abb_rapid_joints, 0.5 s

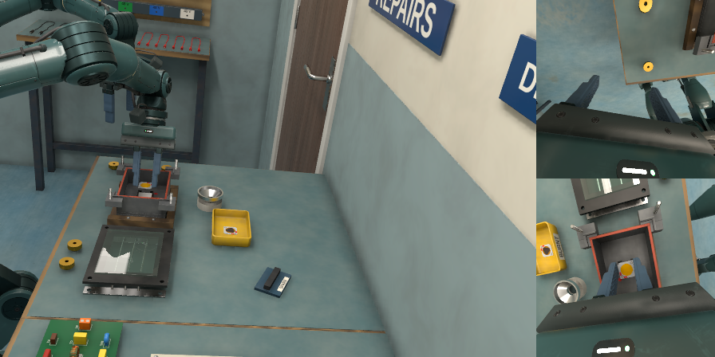R joints 109 -4 -125 74 -64 88 167, 460 -39 67, -9 -41 -91, -98 20 1, 27. L joints 111 51 -106 112 102 -85 -154, 420 212 128, 0 -1 -100, -54 -84 1, 88. Torso joints 314. Base. Camera 358 -1065 623, 31 84 -45, 95 -28 13
T_ROB_R: MoveAbsJ [109.1,-3.9,-124.8,73.8,-64.0,88.2,166.9], vmax, fine, tool0;
T_ROB_R: g_MoveTo 27.2;
T_ROB_L: MoveAbsJ [110.5,51.5,-106.5,112.4,101.8,-84.5,-154.1], vmax, fine, tool0;
T_ROB_L: g_MoveTo 87.6;
Set_torso [314.4];
Set_base [0.0,0.0,0.0];

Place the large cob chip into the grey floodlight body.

T_ROB_R: MoveAbsJ [107.7,-4.3,-125.5,73.5,-64.8,87.1,167.4], vmax, fine, tool0;
T_ROB_R: g_MoveTo 24.3;
T_ROB_L: MoveAbsJ [110.6,51.5,-106.4,112.4,101.9,-84.6,-154.1], vmax, fine, tool0;
Set_base [0.1,0.1,0.0];
